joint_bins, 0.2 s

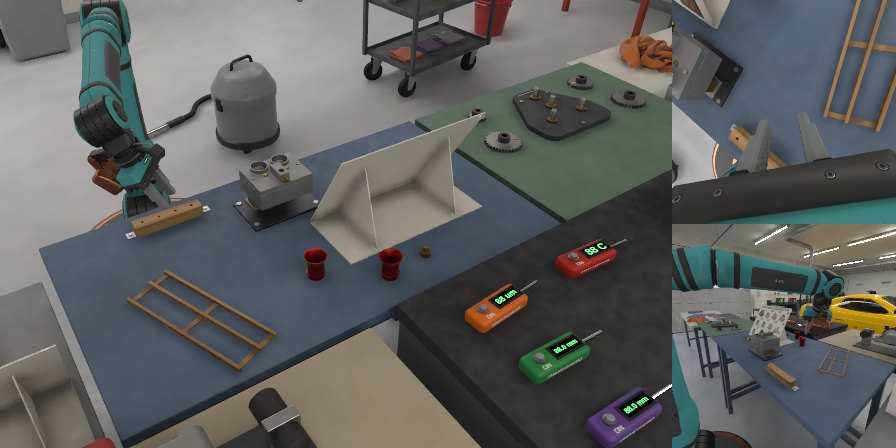R joints -6 -8 102 25 86 114, 565 143 194, -4 41 -91, 93 -31 -18, 32. Base. Camera 1762 331 1030, -77 12 -62, 16 99 0

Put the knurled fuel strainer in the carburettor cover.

118 136 124 154 131 120 79 128 128 128
